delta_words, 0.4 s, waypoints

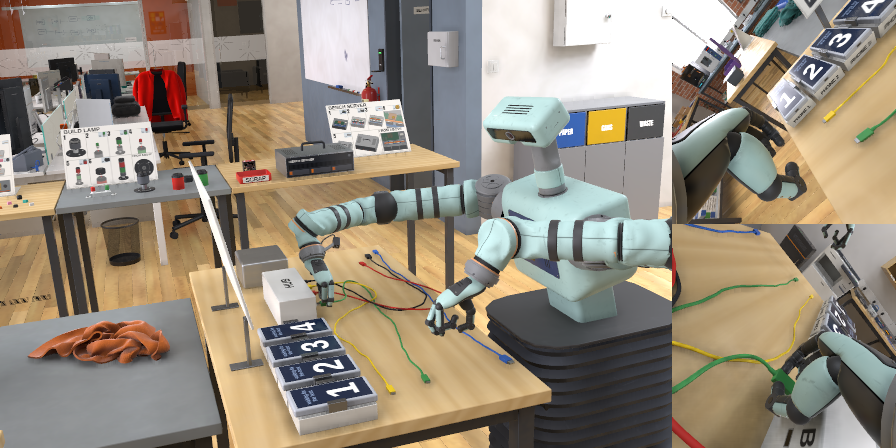R -59 662 1575, 0 100 0, 30 0 -95, 5, tips 14 26 91, 15 50 92, 6 38 53. L 182 565 1174, 0 100 0, 96 0 28, 15, tips 14 -20 90, 14 -58 92, 5 -37 62. Base. Camera 696, -2 28 96, 100 5 0

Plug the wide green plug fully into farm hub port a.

R left 2 near 2 close 5t502517491i504484489m500500500 L right 0 tipaway 0 open 1t500500501i500500500m500500499 B500500500
